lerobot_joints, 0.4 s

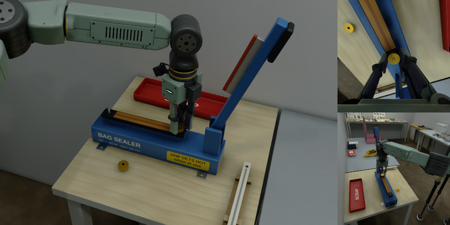R joints 2 111 98 88 68 84 -135, 617 -400 106, 0 0 -100, 75 -67 -1, 26. Torso joints 618. Base. Camera -114 -377 736, 77 0 -63, 3 -100 3
{"j1.pos": 1.7, "j2.pos": 110.9, "j3.pos": 98.1, "j4.pos": 87.5, "j5.pos": 68.3, "j6.pos": 83.6, "j7.pos": -134.7, "grip.pos": 21, "t1.pos": 618.1, "forward.pos": 0.0, "left.pos": 0.0, "turn_left.pos": 0.0}

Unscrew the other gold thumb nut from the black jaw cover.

{"j1.pos": 1.7, "j2.pos": 112.5, "j3.pos": 99.8, "j4.pos": 87.6, "j5.pos": 66.6, "j6.pos": 81.9, "j7.pos": -161.4, "grip.pos": 30, "t1.pos": 618.8, "forward.pos": -0.1, "left.pos": 0.1, "turn_left.pos": 0.0}
